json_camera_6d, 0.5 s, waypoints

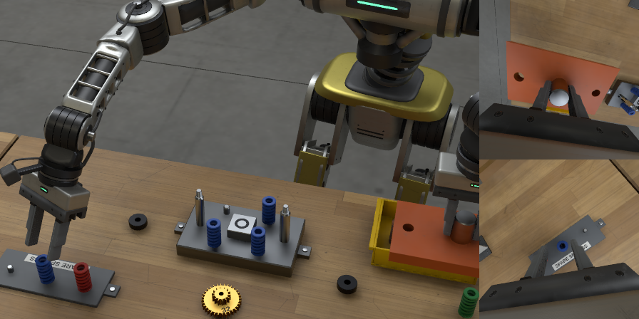R -325 143 1206, -27 91 30, -79 -39 48, 45. L 334 103 1090, 1 76 64, -97 -16 20, 32. Base. Camera 972, -1 -77 -64
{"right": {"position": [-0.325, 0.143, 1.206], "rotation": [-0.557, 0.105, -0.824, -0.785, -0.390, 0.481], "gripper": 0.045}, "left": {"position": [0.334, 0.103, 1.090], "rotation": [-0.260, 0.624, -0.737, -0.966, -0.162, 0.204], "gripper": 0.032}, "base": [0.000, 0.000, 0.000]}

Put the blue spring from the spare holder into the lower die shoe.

{"right": {"position": [-0.332, 0.145, 1.206], "rotation": [-0.563, 0.102, -0.820, -0.780, -0.395, 0.486], "gripper": 0.045}, "left": {"position": [0.334, 0.097, 1.086], "rotation": [-0.260, 0.623, -0.738, -0.966, -0.162, 0.204], "gripper": 0.000}, "base": [0.000, 0.000, 0.000]}
